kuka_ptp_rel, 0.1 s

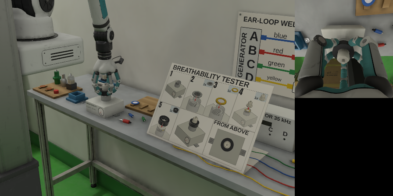R joints -26 53 107 0 20 168, 493 213 101, 0 0 -100, -79 -61 0, 52, tips 0 -34 147, 31 -9 146, 19 27 146, -21 28 146, -34 -11 146. Torso joints 871. Camera -411 -922 624, 67 65 -36, 70 -72 0

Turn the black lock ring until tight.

PTP_REL {A1 -0.01, A2 -0.05, A3 0.11, A4 0.01, A5 -0.06, A6 -0.26}
GRIP(37.9)
SET_thumb({thumb_x 0.0, thumb_y -5.5, thumb_z 2.0})
SET_index({index_x 6.5, index_y -2.5, index_z 2.5})
SET_middle({middle_x 4.0, middle_y 4.5, middle_z 2.0})
SET_ring({ring_x -3.5, ring_y 6.5, ring_z 3.0})
SET_little({little_x -6.5, little_y -3.0, little_z 3.0})
